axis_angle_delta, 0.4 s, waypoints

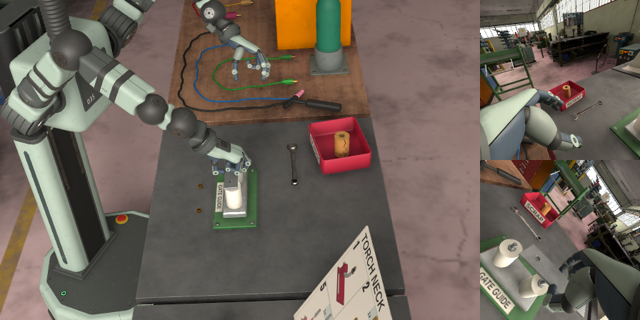R 610 -155 126, -1 1 -100, 89 45 0, 17, tips 14 18 91, 14 58 92, 5 38 52, -8 36 47. L 525 154 188, 22 -60 -77, -93 -36 1, 60, tips 13 -3 104, 20 -75 106, 5 -76 106, -9 -34 55. Base. Camera 1237 -1260 1247, -36 67 -65, 91 41 -8

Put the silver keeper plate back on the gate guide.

right position: -1.7 4.2 -1.3; rotation: -0.06 -0.01 -1.00 2.2; gripper: 0.2; thumb: 0.1 1.1 -0.5; index: 0.2 -1.3 -0.6; middle: 0.0 0.0 0.0; ring: 0.0 -0.1 0.1
left position: 0.0 0.1 0.0; rotation: -0.88 -0.47 -0.02 0.1; gripper: 6.0; thumb: 0.0 0.0 0.0; index: 0.0 0.0 0.0; middle: 0.0 0.0 0.0; ring: 0.0 0.0 0.0
base: 0.0 0.0 0.0
